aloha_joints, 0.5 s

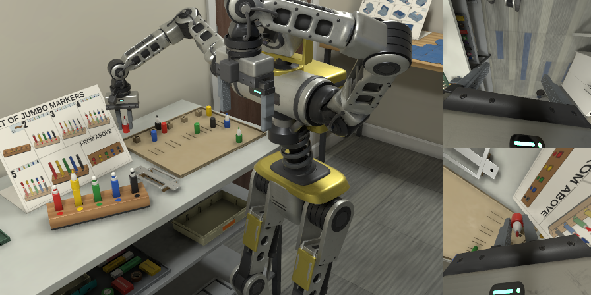R joints 43 112 -72 97 -77 63 -71, 236 -593 137, 0 -1 -100, 83 -55 0, 24. L joints -23 142 51 81 136 -108 33, 389 259 516, 0 0 -100, 0 100 0, 110. Torso joints 468. Base. Camera 971 969 935, -52 -71 -47, -79 61 -4
[-0.393, 2.479, 0.892, 1.419, 2.381, -1.886, 0.572, 1.00, 0.755, 1.947, -1.249, 1.693, -1.335, 1.099, -1.244, 0.22, 0.468, 0.000, 0.000, 0.000]

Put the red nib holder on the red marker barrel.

[-0.393, 2.479, 0.892, 1.419, 2.381, -1.886, 0.571, 1.00, 0.778, 1.645, -0.909, 1.659, -1.533, 1.436, -1.476, 0.00, 0.468, 0.000, 0.000, 0.000]
